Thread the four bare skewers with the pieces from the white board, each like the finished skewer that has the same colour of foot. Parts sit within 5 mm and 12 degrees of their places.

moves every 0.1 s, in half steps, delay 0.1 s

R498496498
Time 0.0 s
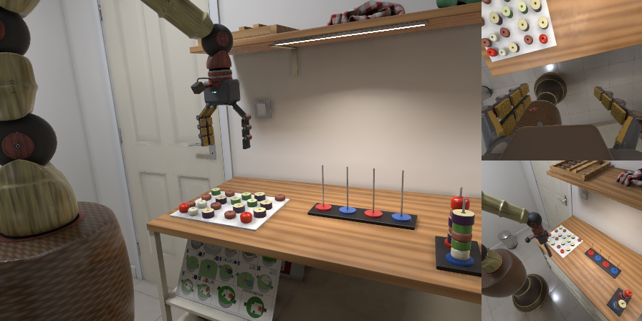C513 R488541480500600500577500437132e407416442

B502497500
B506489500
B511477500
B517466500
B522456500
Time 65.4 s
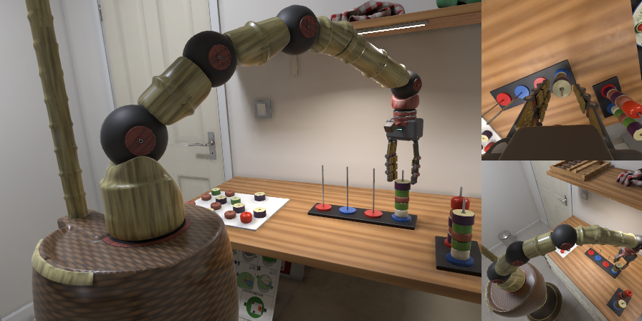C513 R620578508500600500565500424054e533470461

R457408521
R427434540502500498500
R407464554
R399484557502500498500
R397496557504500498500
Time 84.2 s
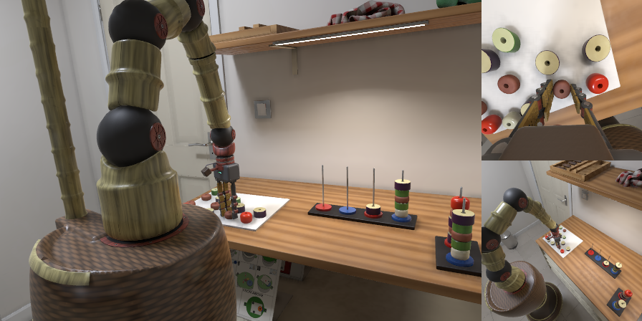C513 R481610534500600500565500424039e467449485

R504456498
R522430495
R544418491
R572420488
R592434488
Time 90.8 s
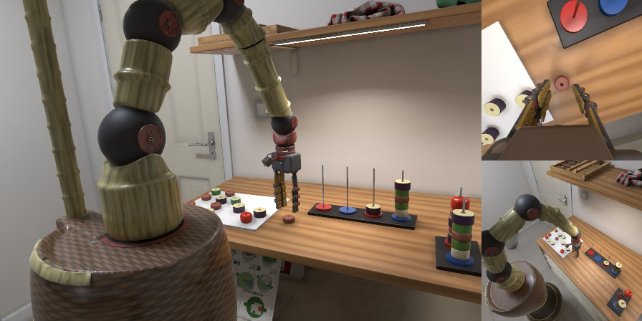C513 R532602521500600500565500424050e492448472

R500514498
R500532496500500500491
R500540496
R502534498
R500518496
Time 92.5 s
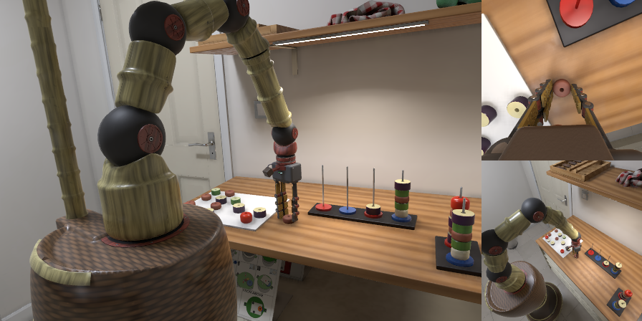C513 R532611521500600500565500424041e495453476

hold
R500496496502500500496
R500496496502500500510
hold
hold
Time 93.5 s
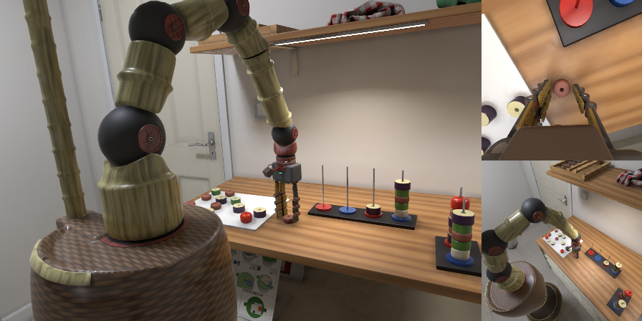C513 R532611521500600500565500424049e495453475

hold
hold
hold
hold
R500498498500500500497
hold
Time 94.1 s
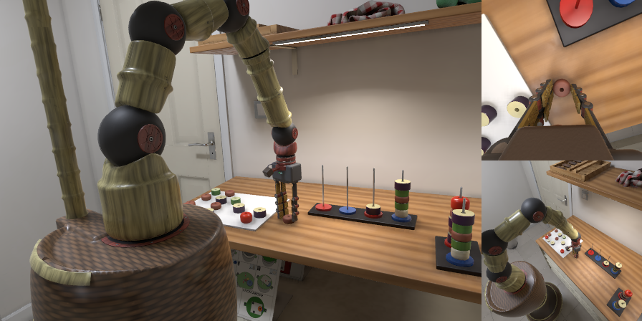C513 R532610521500600500565500424040e495453475

hold
hold
R502478496
R506454496
R522426497
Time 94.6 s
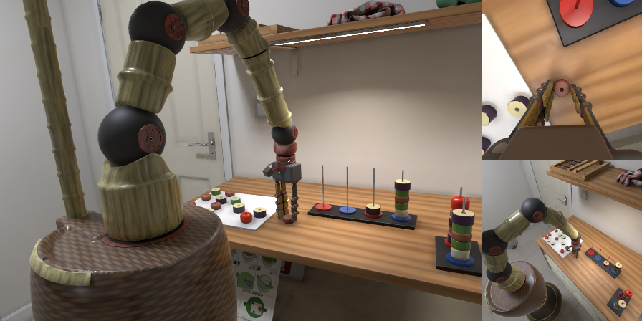C513 R532609521500600500565500424038e495452475

R542410495
R564406496
R576410494
R582414496
R586418496
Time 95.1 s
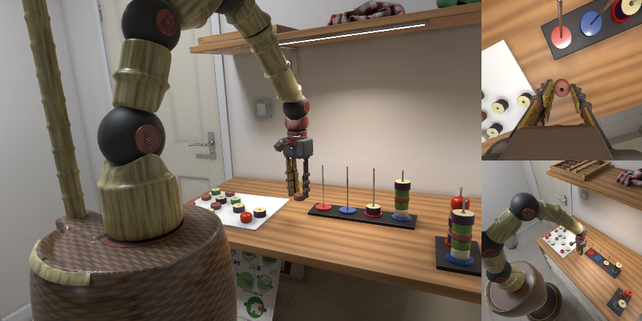C513 R544588521500600501565501424038e494443466

R590424494
R596432494
R600440495
R604450495
R608460493
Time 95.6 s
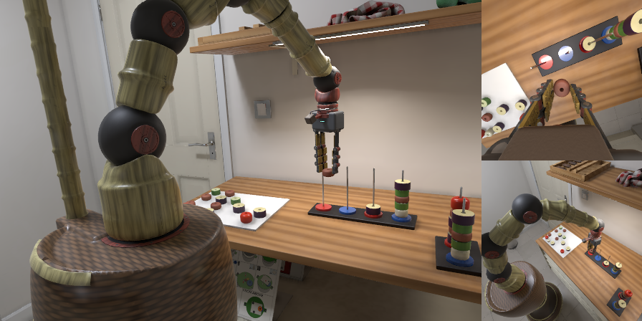C513 R568570520499600500565501424038e502442462

R610470493
R604480495
R590488496
R566492496
R542494497
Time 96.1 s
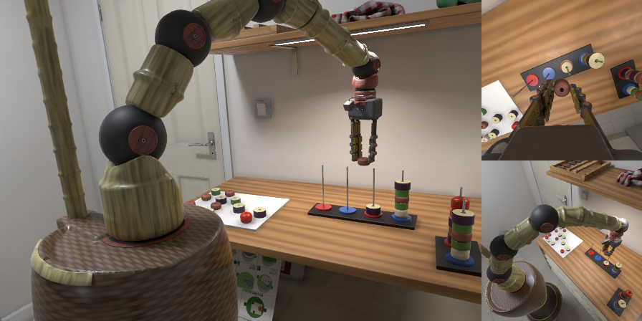C513 R596563518499600500565501424038e516452463

R518494498
R504496500
hold
hold
hold
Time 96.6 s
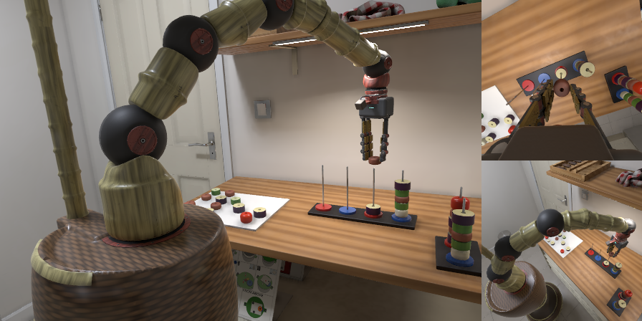C513 R602563518500600500565501424038e520455463

hold
R494496500
R492496500
hold
hold
hold
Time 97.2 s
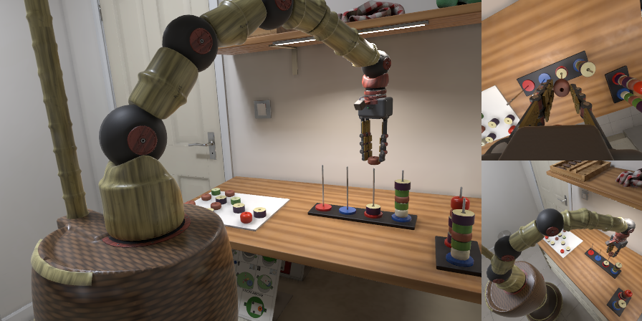C513 R602563518500600500565500424038e520455463

R496506500
R494518500
R494528498
R498534498
R498548498
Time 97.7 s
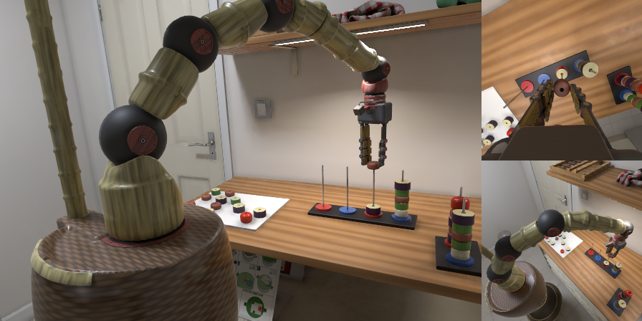C513 R602568518500600500565500424038e520456464

R496566500
R496582500
R498588500
R498584498
R496572498
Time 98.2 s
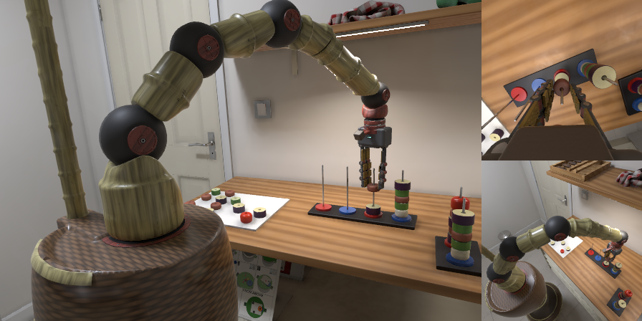C513 R602589518499600500565500424038e525465467

R496550498
R496532500
R498514500
R498506500500500498516
hold
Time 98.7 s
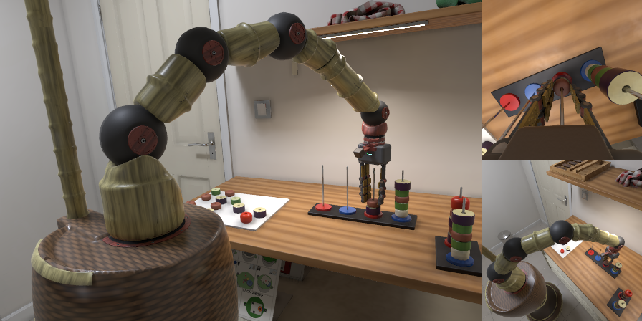C513 R602600518500600500565500424038e527472468

hold
hold
R496498498
hold
hold
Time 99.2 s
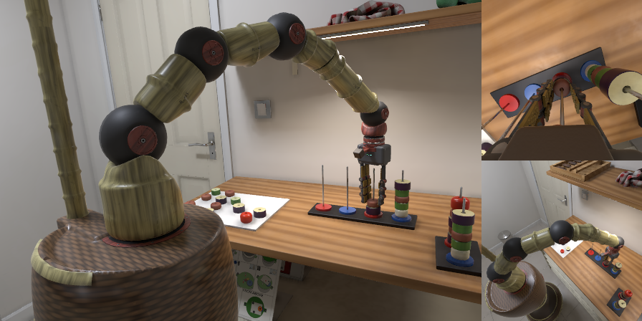C513 R602600518500600500565500424039e527473468

hold
hold
hold
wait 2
R498476500
R498452500
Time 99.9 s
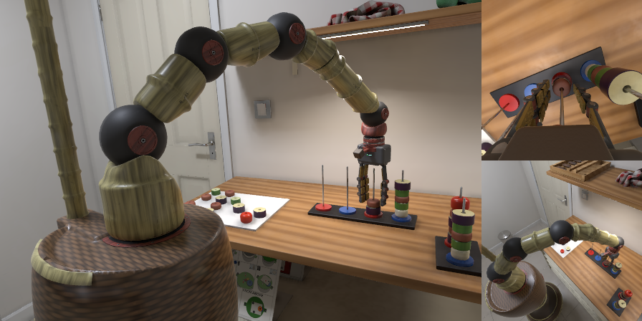C513 R602600518500600500565500424054e527472468

R498420500
R494398498
R496384498
R492382500
R474390503
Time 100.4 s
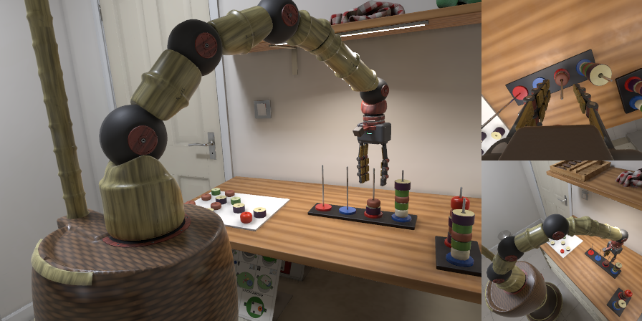C513 R602580518501600501565500424054e522461465

R450408507
R418450512
R394492517
R384522517
R388530517
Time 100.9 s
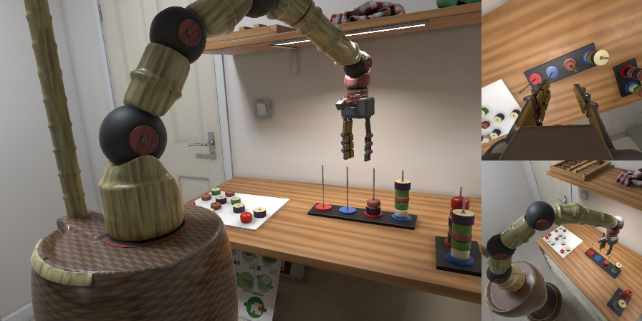C513 R586563521501600500565500424054e510447463

R390536515
R390536515
R390536515
R390538515
R390538515
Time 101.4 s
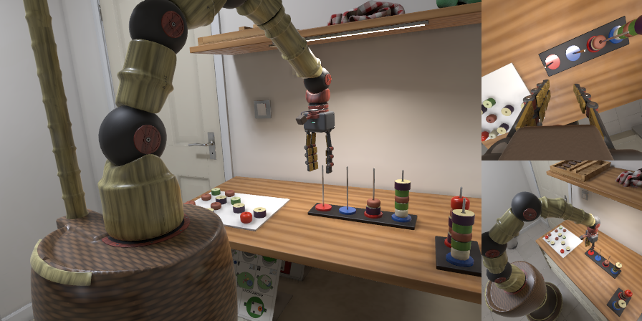C513 R558572526501600500565499424054e496441465

R392538515
R394538515
R392538513
R394540515
R398544513
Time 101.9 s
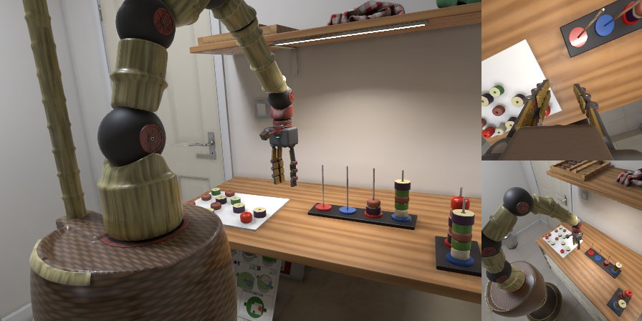C513 R529584531501600500565499424054e485440469

R410550510
R428552508
R456546505
R480536501
R494518498
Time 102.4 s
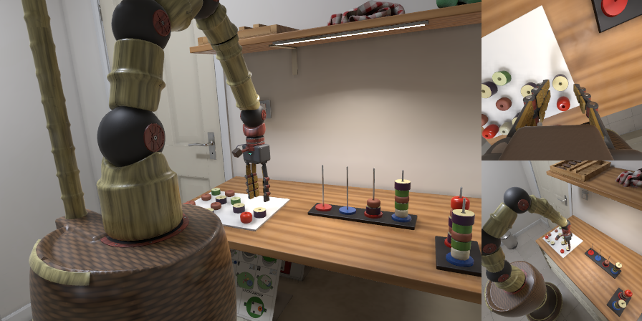C513 R508597534501600499565499424054e478444477

hold
hold
hold
hold
hold
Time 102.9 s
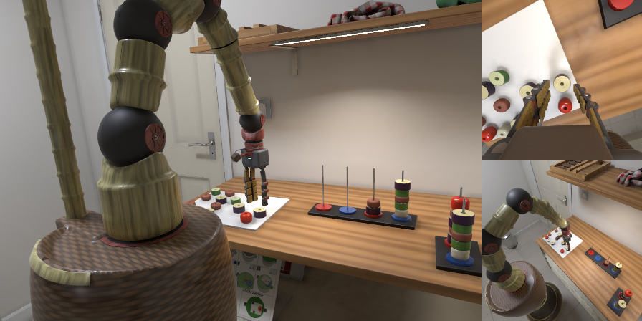C513 R507600534501600500565499424054e478445478

R504498498
R506496496
R504496496
hold
hold
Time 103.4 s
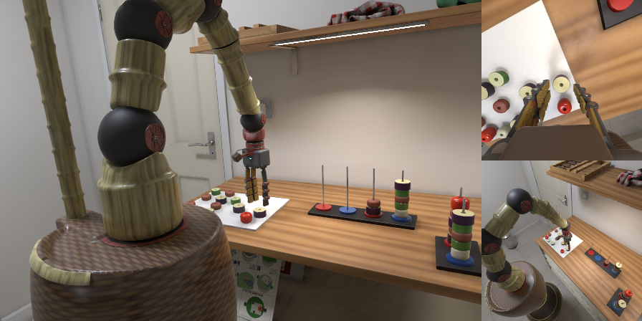C513 R508600534501600500565500424054e479445478

R500508496
R502522496
R502534496500500502500
R502538500500500502492
R500532498
R500522498
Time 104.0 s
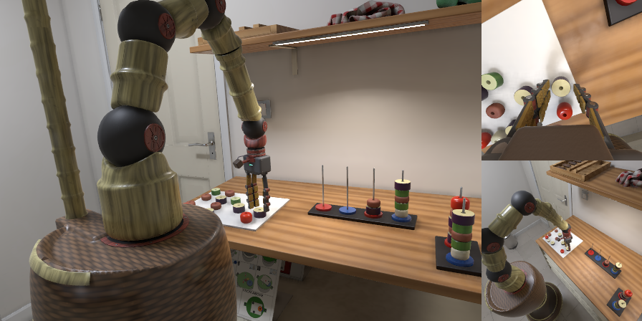C513 R508607534500600499565500424054e481450481

R500510496
hold
hold
hold
R500496498
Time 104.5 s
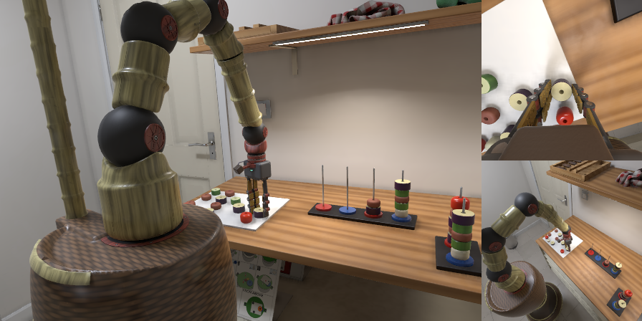C513 R508610534500600500565500424046e482452483

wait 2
R500496498502500500497
R500496498502500500497
R500496496500500500497
hold
R500498498500500500497
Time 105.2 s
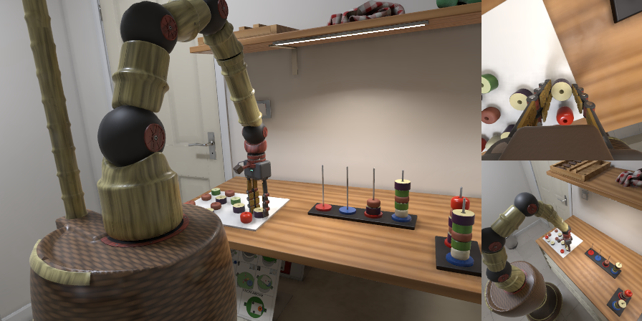C513 R508610534500600500565500424045e482452483

hold
hold
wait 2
R502478496
R506456496
R526432493
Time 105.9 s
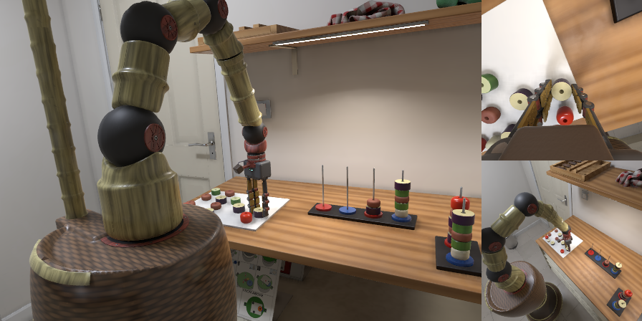C513 R508609534500600500565500424043e481451482

R548420489
R570418486
R584424486
R592430484
R596432486
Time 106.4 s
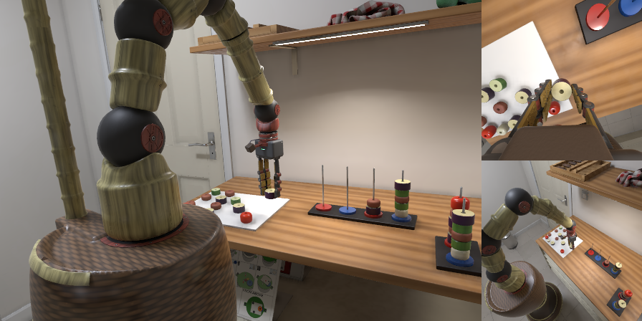C513 R521590532499600500565501424043e484442472

R596436484
R596438484
R598444482
R600448479
R604456481
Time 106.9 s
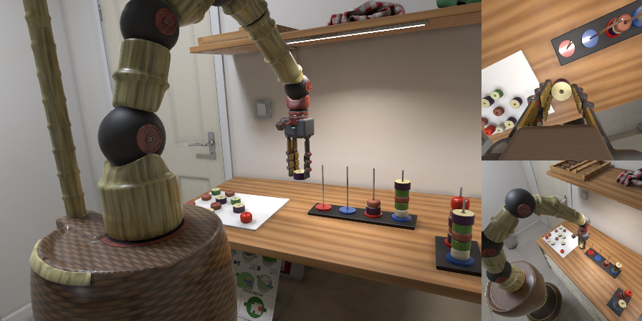C513 R547574528499600500565501424043e492439466

R608462481
R610470481
R610476481
R610484481
R608490481
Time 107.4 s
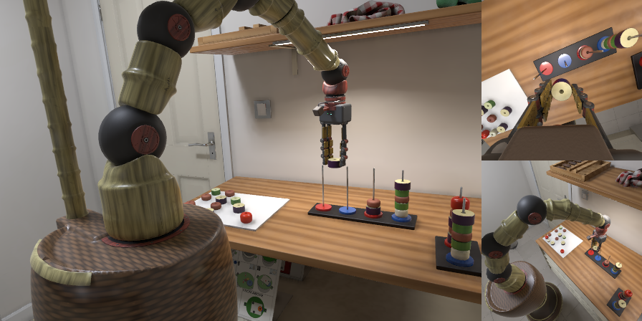C513 R575566523499600500565501424043e505444464

R600494481500502496500
R586496484
R564496488
R540496493
R518496498
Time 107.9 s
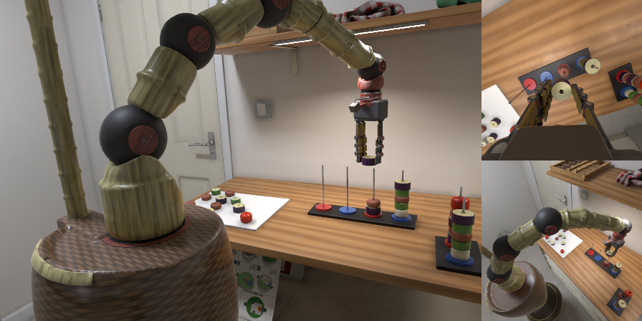C513 R600565519499600500564501423043e519455463

R502496498
hold
hold
hold
hold
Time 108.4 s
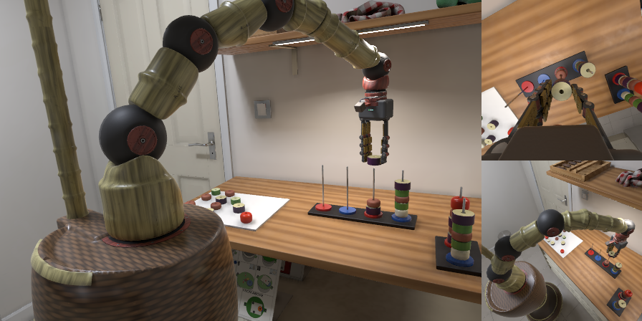C513 R602565518500600500564500423043e520456463

R496496500
R494496500
R492496500
R494496500
hold
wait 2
